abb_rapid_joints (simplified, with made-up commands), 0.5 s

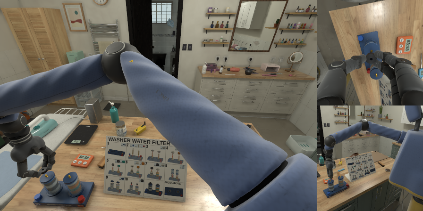R joints 105 -17 -108 75 -71 19 -145, 675 381 201, 0 1 -100, 85 -53 -1, 19, tips 0 -21 176, 15 21 178, -15 20 178. Torso joints 801. Base. Camera 145 -23 780, 83 -22 -51, -25 -97 0
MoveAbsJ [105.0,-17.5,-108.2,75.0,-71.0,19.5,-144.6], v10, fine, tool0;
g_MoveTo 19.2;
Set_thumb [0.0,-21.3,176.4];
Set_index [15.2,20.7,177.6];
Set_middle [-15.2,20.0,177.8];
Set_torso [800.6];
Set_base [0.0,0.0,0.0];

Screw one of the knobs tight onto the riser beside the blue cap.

MoveAbsJ [105.0,-17.3,-108.2,75.1,-71.0,19.5,-144.6], v10, fine, tool0;
g_MoveTo 4.7;
Set_thumb [0.0,-10.4,172.4];
Set_index [15.2,13.2,175.1];
Set_middle [-15.2,11.1,174.8];
